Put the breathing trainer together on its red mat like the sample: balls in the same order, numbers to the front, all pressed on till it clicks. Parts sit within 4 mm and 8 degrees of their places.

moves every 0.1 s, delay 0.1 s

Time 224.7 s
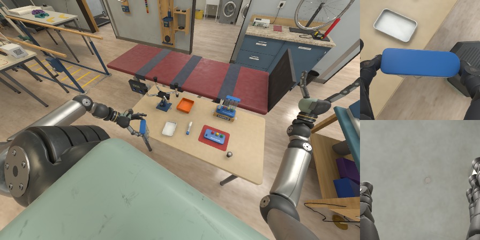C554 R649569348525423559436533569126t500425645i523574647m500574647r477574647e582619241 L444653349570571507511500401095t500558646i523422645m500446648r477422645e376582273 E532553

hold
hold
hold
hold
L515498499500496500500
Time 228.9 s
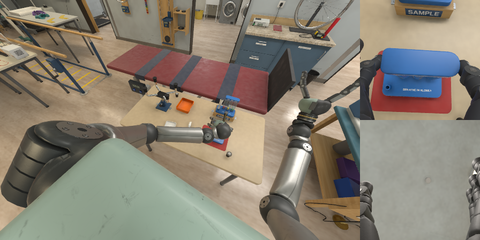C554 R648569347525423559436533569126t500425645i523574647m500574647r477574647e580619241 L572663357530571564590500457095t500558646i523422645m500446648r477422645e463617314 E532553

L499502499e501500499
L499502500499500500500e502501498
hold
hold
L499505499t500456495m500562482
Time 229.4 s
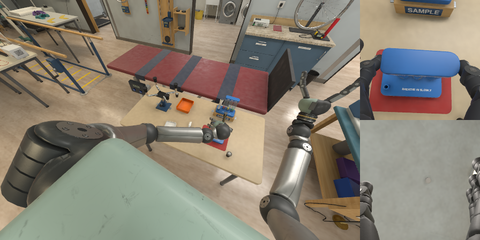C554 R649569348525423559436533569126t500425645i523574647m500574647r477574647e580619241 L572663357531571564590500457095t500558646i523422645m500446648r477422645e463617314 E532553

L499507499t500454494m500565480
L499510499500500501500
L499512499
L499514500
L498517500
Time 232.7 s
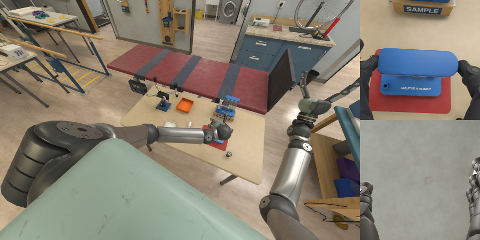C554 R648569347525423559436533569126t500425645i523574647m500574647r477574647e580619241 L572664356530571564590500457102t500560645i523422645m500440647r477422645e464617313 E532553

L496485498499500500500t500500499m500499500
L491475497496499502500t500495499m500498499
L475484494489497506500t500493499
L459498493482496510500i500498498
L450510499480495512500t500496500
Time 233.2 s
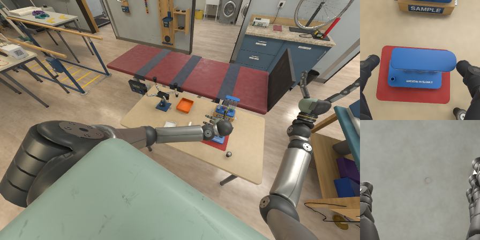C554 R648569347525423559436533569126t500425645i523574647m500574647r477574647e580619241 L565657354524580555591501459103t500558645i523398629m500437647r477398630e461623304 E532553

L449516505479495512500t500495500
L452521510479495511500t500494500
L454524513480495511500t500493500
L455525516480495511500t500494500
L457526518480495510500
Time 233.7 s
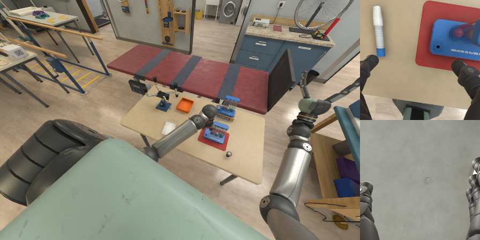C554 R649569347525423559436533569126t500425645i523574647m500574647r477574647e580619241 L538669358501598520594506466096t500551645i523398629m500437646r477398630e468629289 E532553

L462526517481495508500t500496500
L467525515482496507500
L477524510487497506500t500497500
L487522505492498504500t500497500
L493513502t500497500
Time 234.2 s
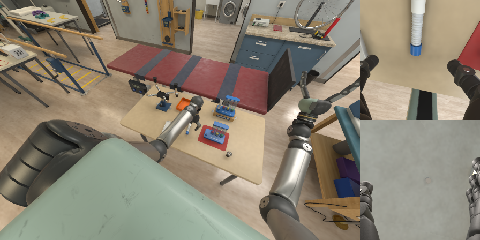C554 R648569347525423559436533569126t500425645i523574647m500574647r477574647e580619241 L521683365487598488595509470092t500546645i523398629m500437646r477398630e476624297 E532553

Lt500497500
L499499499
Lt500498500
Lt500498500
Lt500498500
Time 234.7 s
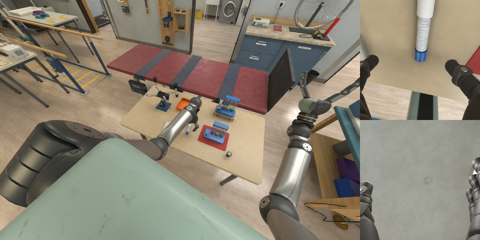C554 R648569347525423559436533569126t500425645i523574647m500574647r477574647e580619241 L520685366487598486595509471088t500543645i523398629m500437646r477398630e476624298 E532553

Lt500498500
Lt500498500
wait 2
Lt500499500
Lt500499500
Lt500501500i500501501m500516502
Lt500484498i500505504m500544499r500503502
Lt500507500i500499500m500502500r500500499
Lt500505500i500499499m500494498
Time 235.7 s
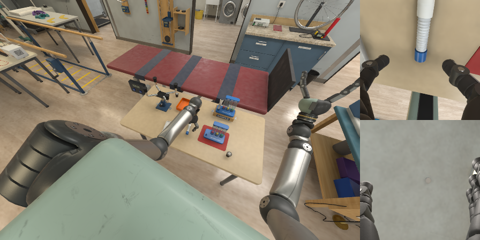C554 R648569347525423559436533569126t500425645i523574647m500574647r477574647e580619241 L520685366487598486595509471054t500535645i523400632m500463648r477401632e476624298 E532553

Lt500506500m500485498
Lt500497500m500499499
Lt500491500m500507500
Lt500489500m500510500
Lt500488500m500511500
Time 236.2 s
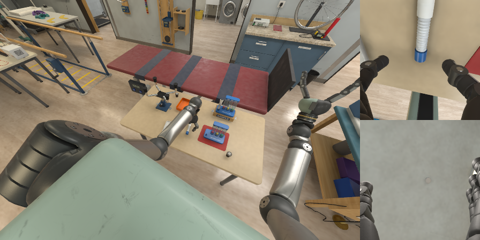C554 R648569347525423559436533569126t500425645i523574647m500574647r477574647e580619241 L520685366487598486595509471065t500536645i523398629m500453647r477402633e476624298 E532553

Lt500489500m500511500
Lt500495500m500512500
Lt500495500m500512500
Lm500512500
Lt500490497i500501501m500513497r500496497
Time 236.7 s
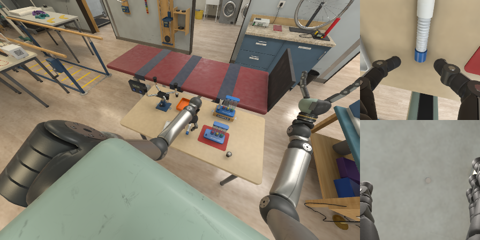C554 R648569347525423559436533569126t500425645i523574647m500574647r477574647e580619241 L520685366487598486595509471040t500527645i523398629m500470647r477402633e476624298 E532553

Lt500475490i500505504m500534486r500499499
L499501500t500501500i500499500m500501500r500496496
L499508502t500501501i500499499m500502501
L499516504500501500500t500512504m500485506
L499519503
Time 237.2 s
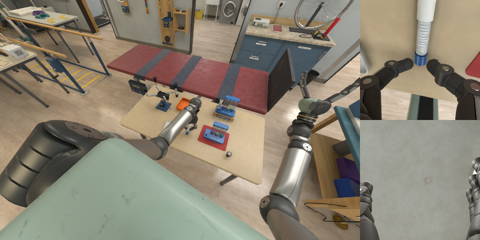C554 R648569347525423559436533569126t500425645i523574647m500574647r477574647e580619241 L520689367486598486595509470021t500520644i523398630m500481645r477398630e476623299 E532553

L500518501t500502501m500498502
L500511500t500495499i500501501m500508498r500501501
L500504499t500500501i500499500m500500501r500499500
Lt500499500m500503499
Lt500501501m500498501
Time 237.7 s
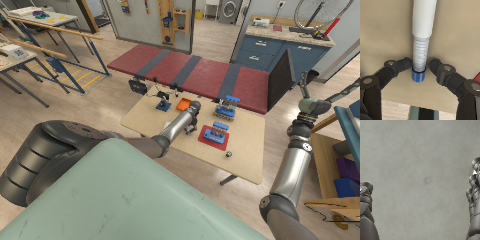C554 R648569347525423559436533569126t500425645i523574647m500574647r477574647e580619241 L520694368487598486595509470023t500521644i523397629m500480646r477397629e477622301 E532553

L498502499t500500501m500500501
Lt500497501m500503501
hold
Lt500496501m500505500
Lt500496500m500506500
Lt500495500m500506500
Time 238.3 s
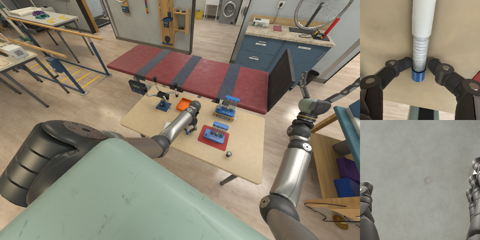C554 R648569347525423559436533569126t500425645i523574647m500574647r477574647e580619241 L520694368487598486595508470018t500519645i523399631m500484647r477397629e477622301 E532553

Lt500495500m500506500
Lt500494498i500499499m500511496r500501501
Lt500479490i500501501m500532481r500504504
Lt500467479i500504503m500547462r500506505
Lt500463476i500507505m500550456r500506505
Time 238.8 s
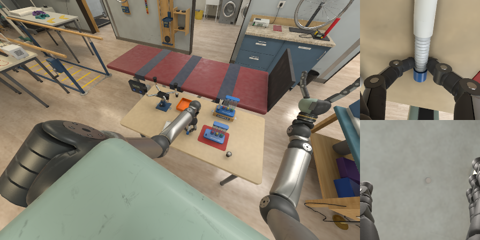C554 R648569347525423559436533569126t500425645i523574647m500574647r477574647e580619241 L520694368487598486595508470010t500516644i523400631m500488646r477399630e477622301 E532553

Li500507506r500506505
Li500506505r500506505
Lt500466478i500507504r500506505
Li500507504r500506504
L497498498i500503502r500504503
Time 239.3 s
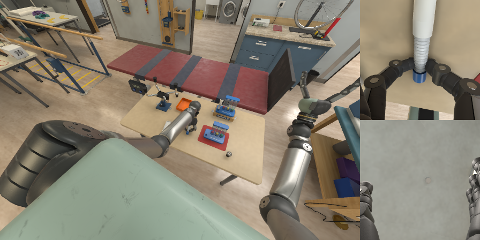C554 R648569347525423559436533569126t500425645i523574647m500574647r477574647e580619241 L520695368487598486595509470009t500515643i523410639m500488646r477407638e477622300 E532553

L495488499503500499500
L493478501507500498500t500468480i500496498m500549459r500504502
L487476502515500496500t500472485i500499499m500544468r500503502
L481479503522500494500t500478489i500501501m500538476r500504502
L477482504525500492500t500483493m500531483r500505503
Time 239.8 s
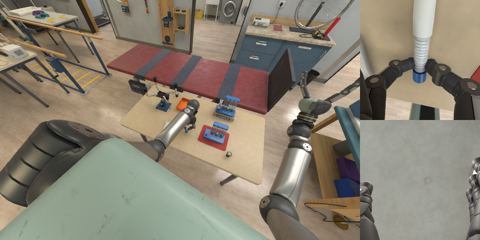C554 R648569347525423559436533569126t500425645i523574647m500574647r477574647e580619241 L516687369491600503595509471009t500515643i523413641m500488646r477413641e464629290 E532553

L475483505526500492500t500479490i500502501m500536477r500503501
L475485506526500492500t500475487i500501500m500541471r500502501e439504479
L475486507526500492500t500471484i500499499m500545466r500501500e433496487
L475487507526501492500t500468481i500501500m500548461r500503501
L475489506526501492500t500465478i500503501m500551455
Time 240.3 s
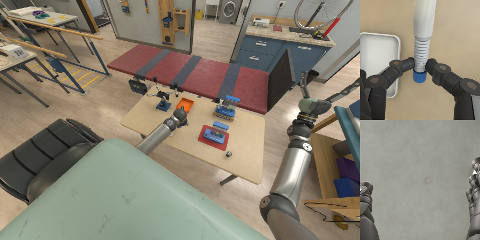C554 R649569347525423559436533569126t500425645i523574647m500574647r477574647e581619241 L503678374506586550597507476009t500515644i523415642m500488646r477417643e430629281 E532553

L476490506525500491500r500503501
L476491506525500491500i500504502r500503501
L476491507526500492500t500469482i500504502m500548461r500503501
L476491507526500493500t500466479i500504502m500551455
L479492506524500493500
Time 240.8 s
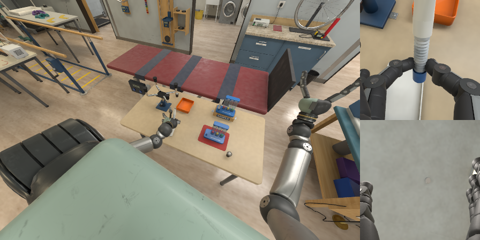C554 R649569348525423559436533569126t500425645i523574647m500574647r477574647e581619241 L489672379518552584597503478009t500515643i523420644m500488646r477422645e409620278 E532553

L482493506522500493500
L486494505519500494500
L489495503515499496500t500468480i500501500m500549458e506504497
L495497501508499498500t500471484m500546464
L499498500503500499500t500476488i500504501m500540472r500504502
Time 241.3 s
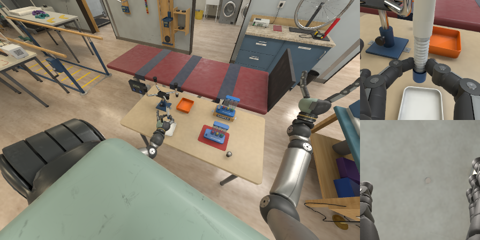C554 R649569348525423559436533569126t500425645i523574647m500574647r477574647e581619241 L481669382521518596598500478009t500515643i523423645m500488646r477423645e410621274 E532553

L500499499t500482492i500505502m500534480r500505502
Lt500485494i500502501m500529484r500503501
Li500499500r500499500
B501495501
B503485503
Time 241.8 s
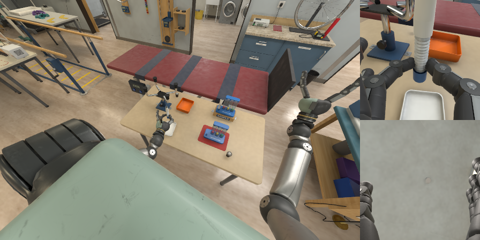C554 R649569348525423559436533569126t500425645i523574647m500574647r477574647e581619241 L481668382522517596598500478010t500516644i523425646m500488647r477425646e410621274 E532553

Li500498499r500498499 B505474506
B506465508
B508456510
B510450512
B511444513
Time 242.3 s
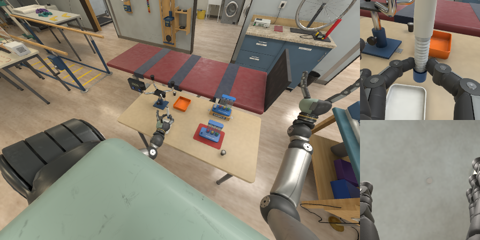C554 R649569347525423559436533570126t500425645i523574647m500574647r477574647e584619241 L482668382522517596598500478010t500516644i523423645m500488647r477423645e413621273 E532553

B512439514
B512437515
B512436515
B512436515
B512439515
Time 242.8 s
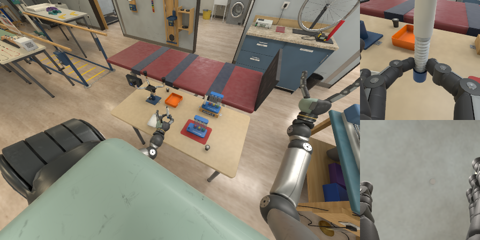C554 R649569348525423559436533570126t500425645i523574647m500574647r477574647e584619241 L481668382522517596598500478010t500516644i523423645m500488647r477423645e413621273 E532553

B511443514
B510447512
B509453511
B507462509
B506470507
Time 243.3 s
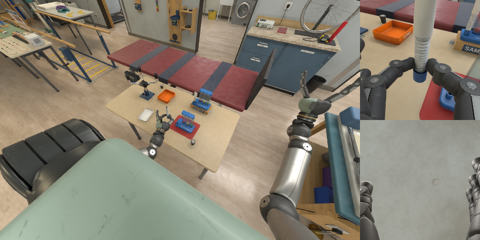C554 R648569348525423559436533569126t500425645i523574647m500574647r477574647e581619241 L480668382521517596598500478010t500516644i523423645m500488647r477423645e410621274 E532553

B504481504
B502491502
hold
R496498500
hold
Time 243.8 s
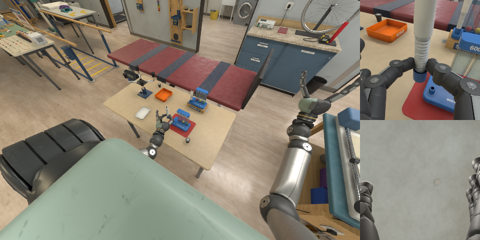C554 R648569348525423559436533569126t500425645i523574647m500574647r477574647e580619241 L481668382521517596598500478010t500516644i523423645m500488647r477423645e409621274 E532553

hold
hold
L508504500500492501500
L514511502500483501500
L520514502501478501500t500482492i500499500m500532481
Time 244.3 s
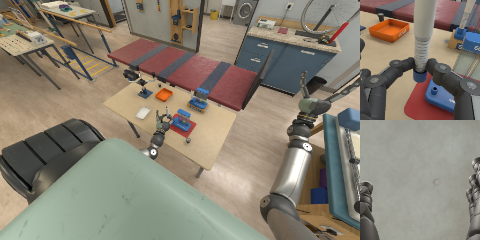C554 R649569348525423559436533569126t500425645i523574647m500574647r477574647e581619241 L483670383514517598599500486010t500516644i523423645m500488647r477423645e420627272 E532553

L523516502501476501500
L521518504500480501500t500478489m500537476
L517517505500486501500t500474487m500541471
L509509503500492501500i500501500
Lt500478490m500536477r500501501
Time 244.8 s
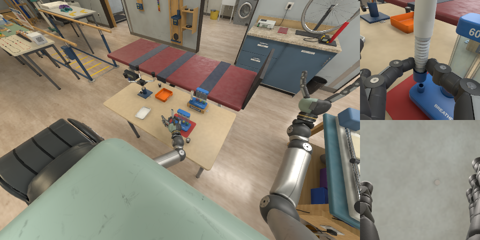C554 R649569347525423559436533569126t500425645i523574647m500574647r477574647e580619241 L492679385480516597598502520010t500516644i523422645m500488646r477423645e455634273 E532553

Lt500484493i500502500m500529483r500502501
L498499499i500501500r500501500
R499499499
Li500499500r500499499
L500500500
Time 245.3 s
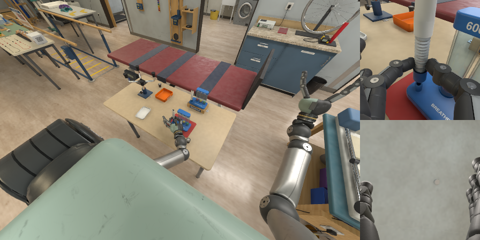C554 R649569347525423559436533569126t500425645i523574647m500574647r477574647e580619241 L492679385479516596598503521010t500516644i523424646m500488647r477424646e456634273 E532553

hold
L499499500
hold
hold
hold
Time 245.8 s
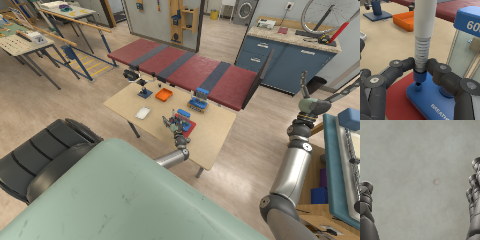C554 R649569347525423559436533569126t500425645i523574647m500574647r477574647e580619241 L492679385479516596598503521010t500516644i523423645m500488647r477423645e456634274 E532553

L499508500500498499500
L499516500500496499500
L500515499
L500511498
L499510497t500480491i500499500m500534478r500499500
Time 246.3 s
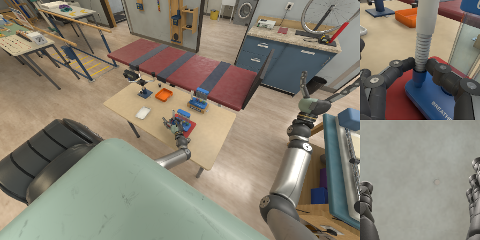C554 R649569348525423559436533569126t500425645i523574647m500574647r477574647e580619241 L492686386476517596597502524010t500516644i523423645m500488647r477423645e463633275 E532553

Li500501500m500534479r500500501
Lt500484493i500501500m500529483
Li500501500r500501500
Li500499500
hold
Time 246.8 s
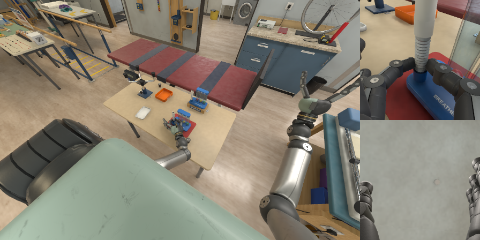C554 R649569347525423559436533569126t500425645i523574647m500574647r477574647e580619241 L492686386476517596597502524010t500516644i523423645m500488646r477424646e463633275 E532553

hold
L499503499
L499506499
L499509499t500479491m500534479r500499500
L499511499t500476488m500538474
L499514499t500472485m500542468
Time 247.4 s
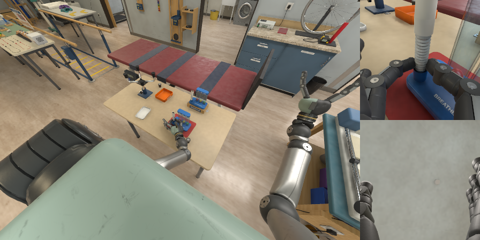C553 R649569348525423559436533570126t500425645i523574647m500574647r477574647e580619242 L492687387476515596597501524010t500516644i523422646m500488646r477423645e465633277 E532553

L498516499t500468481m500545465
L498514499t500465478m500548460
Lt500464476m500550457
hold
Lt500465477
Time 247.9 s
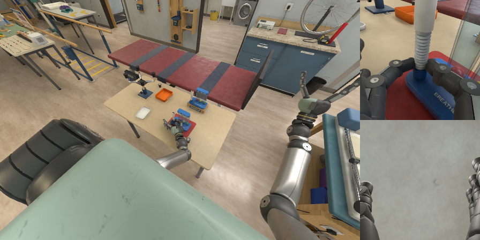C553 R649569348525423559436533570126t500425645i523574647m500574647r477574647e581619243 L493688387476514596597501525009t500515643i523423646m500488646r477422645e467633279 E532553

hold
hold
hold
hold
hold
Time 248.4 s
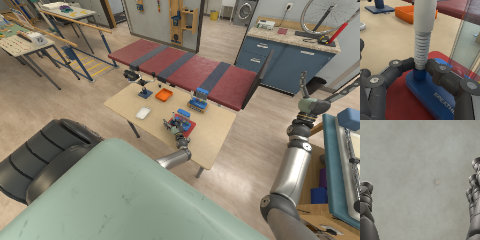C553 R649569348525423559436533570126t500425645i523574647m500574647r477574647e581619243 L493688387476514596597501525009t500515643i523423646m500488646r477422645e467633278 E532553

hold
hold
hold
L498508498
L498503498e494501500
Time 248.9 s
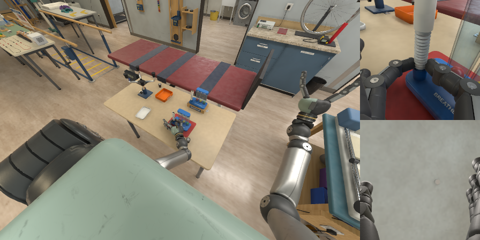C553 R649569348525423559436533570126t500425645i523574647m500574647r477574647e581619243 L493688387475515596597501525009t500515643i523423646m500488646r477422645e467633278 E532553

L498498498e492501500
L498494498e492501499
L498494498e496501499
Lt500469482i500501500m500546465r500502501e500500501
Lt500474486i500504501m500540473r500506502
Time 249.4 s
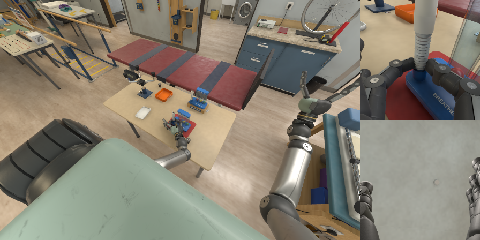C554 R649569347525423559436533569126t500425645i523574647m500574647r477574647e580619241 L492687385476517595597502524009t500515643i523423646m500488646r477422645e463633276 E532553

Lt500479490m500533480
Lt500476488i500502500m500537476r500502501
Lt500472485i500499500m500542470r500498499
Lt500467480i500497499m500547462r500496499
L500501499t500465477m500550456
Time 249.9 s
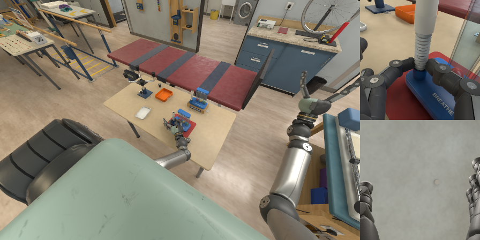C554 R649569347525423559436533569126t500425645i523574647m500574647r477574647e580619241 L492687386476517596597502524009t500515644i523425646m500488646r477425646e463633276 E532553

L500503499t500472484m500542470
L500502499t500490496i500501500m500516493r500501500
Lt500501500m500500501r500503501
hold
Lt500501500m500500499r500501500
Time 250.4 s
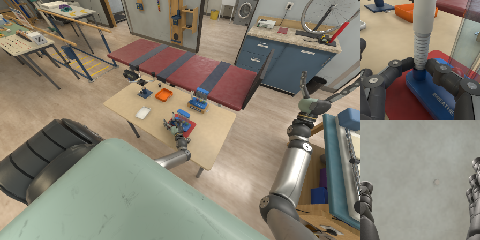C554 R649569347525423559436533569126t500425645i523574647m500574647r477574647e580619241 L492688386476517596597502524013t500517644i523425646m500486648r477425646e464633276 E532553

L499500499t500501500m500500499
Lt500503500i500498500m500498499r500498499
Lt500506500i500490496m500493499r500489495
Lt500508500i500483491m500492499r500486493
Lt500505501i500480488m500495500r500483491
L500498497i500483488r500486492
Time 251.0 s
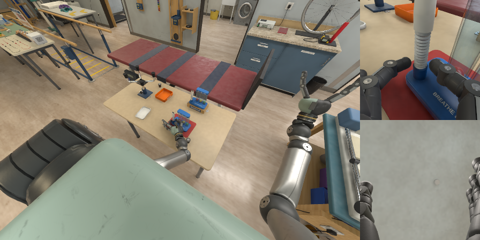C554 R649569347525423559436533569126t500425645i523574647m500574647r477574647e580619241 L492688385476517596597502524027t500523644i523411639m500479646r477413640e464633276 E532553

L503494487i500488492r500488492
L505490474t500504500i500493494m500497500r500490492
L506483464t500507500m500493500r500493494
L504475459500500500500t500502500i500498498m500498500
L502468460497500499500t500504500i500498499m500496500e485502459
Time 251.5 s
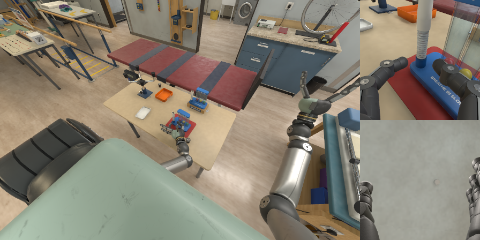C554 R648569347525423559436533569126t500425645i523574647m500574647r477574647e580619241 L495681371476517595597502524036t500528645i523399630m500474646r477399630e457635265 E532553

L501464464493500498500t500506500m500495500e490499451
L499464470491500498500t500509500m500491500e494497457
L499466474489500497500t500512500m500489500e500495463
L500471480489500497500t500513500m500488500e505495472
L499477485491500498500t500513500m500488500e509495479
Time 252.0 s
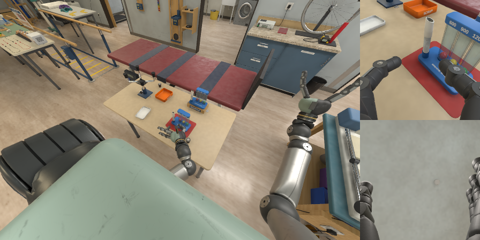C554 R649569348525423559436533569126t500425645i523574647m500574647r477574647e581619242 L495663355477536590597502524057t500538645i523397629m500464647r477398630e454633243 E532553

L499487491t500512500m500488500e508497488
L500495497499499499500t500508500
L499499500
L499500500t500502500
hold
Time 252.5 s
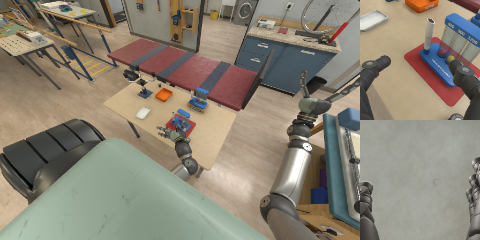C554 R649569348525423559436533569126t500425645i523574647m500574647r477574647e580619241 L495660353477540589597502524079t500549645i523397629m500452647r477398630e456632239 E532553

hold
hold
hold
hold
hold
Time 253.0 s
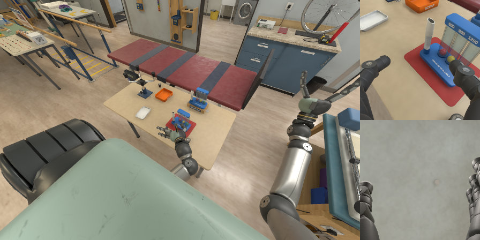C554 R649569348525423559436533569126t500425645i523574647m500574647r477574647e580619242 L495660353477540589597502524079t500549645i523397629m500452647r477398630e456632239 E532553

hold
hold
hold
hold
hold
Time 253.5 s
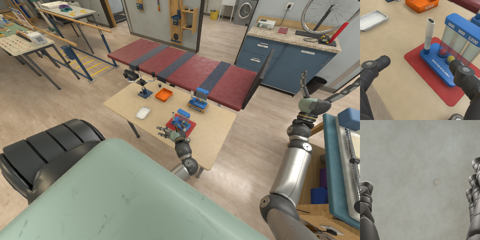C554 R649569348525423559436533569126t500425645i523574647m500574647r477574647e580619242 L495660353477540589597502524079t500549645i523397629m500452647r477398630e456632239 E532553

done
